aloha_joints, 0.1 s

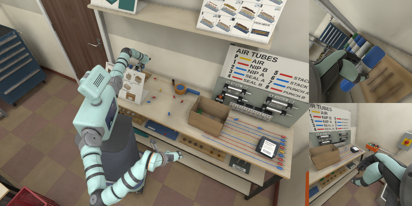R joints 59 77 -24 107 116 -80 78, 496 -232 430, 0 57 -82, 100 0 0, 32, tips 13 17 105, 18 62 106, 4 62 105. L joints 23 104 -88 65 126 -66 143, 82 777 91, 7 -3 -100, 92 -39 7, 26, tips 13 -21 104, 19 -59 105, 3 -59 105. Torso joints 320. Base. Camera 494 -638 1323, -12 63 -77, 99 15 -4
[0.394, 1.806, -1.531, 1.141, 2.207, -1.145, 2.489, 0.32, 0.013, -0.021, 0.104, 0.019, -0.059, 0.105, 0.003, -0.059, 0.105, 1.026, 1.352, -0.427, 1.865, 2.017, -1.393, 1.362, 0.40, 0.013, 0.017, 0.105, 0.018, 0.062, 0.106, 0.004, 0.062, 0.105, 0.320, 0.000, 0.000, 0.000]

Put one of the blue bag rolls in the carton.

[0.402, 1.857, -1.520, 1.174, 2.224, -1.178, 2.483, 0.14, 0.015, -0.040, 0.098, 0.018, -0.047, 0.102, 0.003, -0.053, 0.103, 1.028, 1.351, -0.429, 1.865, 2.016, -1.393, 1.363, 0.40, 0.013, 0.017, 0.104, 0.018, 0.062, 0.106, 0.004, 0.062, 0.105, 0.320, 0.000, 0.000, 0.000]
